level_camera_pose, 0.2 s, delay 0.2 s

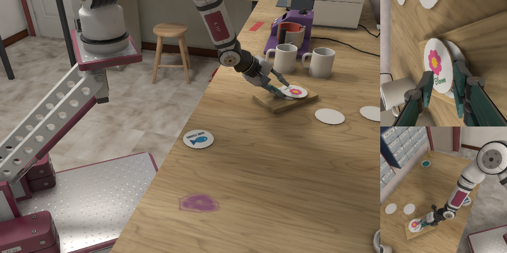R 303 576 1049, 77 61 20, -59 79 -15, 26. Camera 630, -1 58 82, 100 2 0
R576644512577561520441579485026

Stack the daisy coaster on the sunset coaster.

R571641511560578516424562481026
